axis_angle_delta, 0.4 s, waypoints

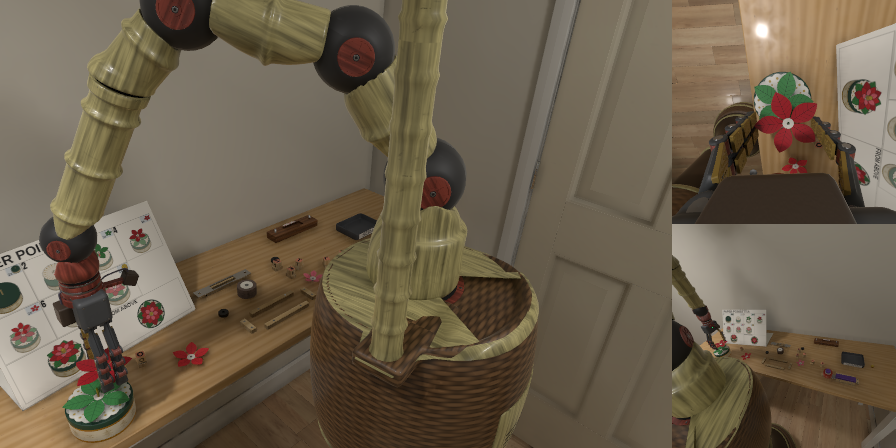R 478 354 922, 0 -1 -100, 99 -17 0, 86. Camera -257 674 1612, 50 -73 -47, -81 -58 4

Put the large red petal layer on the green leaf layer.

position: -0.5 2.3 -1.2; rotation: 0.36 -0.03 0.93 2.2; gripper: 7.6
